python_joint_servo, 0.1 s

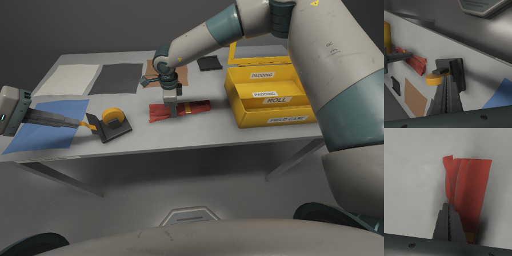R joints 106 6 -120 95 -76 61 -9, 575 33 872, 1 0 -100, 100 -1 1, 2. L joints 87 91 -87 125 -70 57 -123, 470 365 982, 29 -55 -78, -37 69 -62, 1. Torso joints 670. Base. Head -6 54. Camera 127 -4 1385, 58 -6 -81, -10 -100 0
right.servo_j([1.846, 0.110, -2.099, 1.655, -1.321, 1.069, -0.155])
right.gripper.move(0.002)
left.servo_j([1.516, 1.584, -1.512, 2.189, -1.220, 0.991, -2.154])
left.gripper.move(0.001)
torso.move(0.670)
base.move(0.000, 0.000, 0.000)
head.move(-0.099, 0.949)

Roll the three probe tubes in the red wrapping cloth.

right.servo_j([1.820, 0.117, -2.056, 1.562, -1.212, 1.150, -0.277])
right.gripper.move(0.000)
left.servo_j([1.521, 1.562, -1.503, 2.195, -1.232, 0.993, -2.119])
left.gripper.move(0.000)
